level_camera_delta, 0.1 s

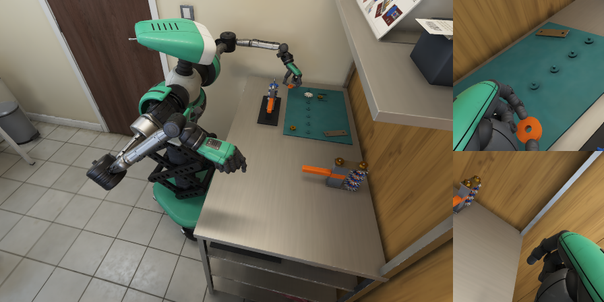R 12 562 473, 30 95 -8, 91 -31 -28, 39, tips 15 10 125, 16 84 126, 7 44 74, -10 40 66, -21 39 59. L 371 726 1230, -16 95 -27, -83 2 55, 16, tips 17 -24 106, 17 -66 108, 7 -43 68, -10 -41 60, -21 -40 54. Base. Camera 815, -1 71 70, 100 1 0

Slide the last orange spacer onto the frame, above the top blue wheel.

R500500500500500500501t500500500i500500500m500500500r500500500l500500500 L458459500500510501498t500499500i501504499m500500499r500500500l500500500 B500500500
